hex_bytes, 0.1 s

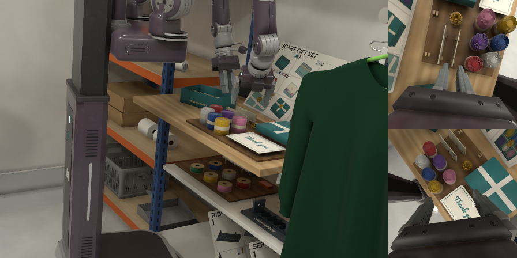R 220 421 1685, -4 87 49, 99 -1 10, 94. L 174 459 1954, 22 93 -29, -82 0 -58, 22. Base. Camera 568, 3 30 95, 99 -10 0

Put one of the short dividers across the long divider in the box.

80080080080080080000080C7FF8577F3800820C52800800800
